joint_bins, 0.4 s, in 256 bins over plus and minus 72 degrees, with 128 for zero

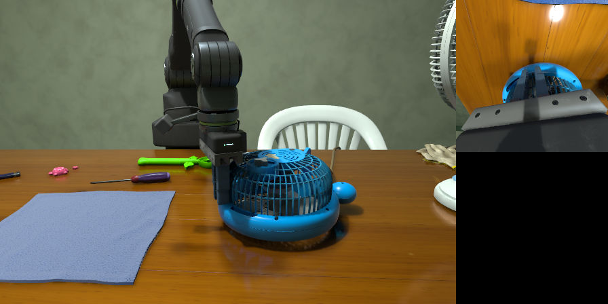R joints -17 58 60 0 62 -94, 667 205 66, 0 1 -100, -93 -37 0, 15. Camera 1200 269 297, -96 -9 -27, -9 100 -2

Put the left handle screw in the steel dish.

128 128 128 128 128 128 1
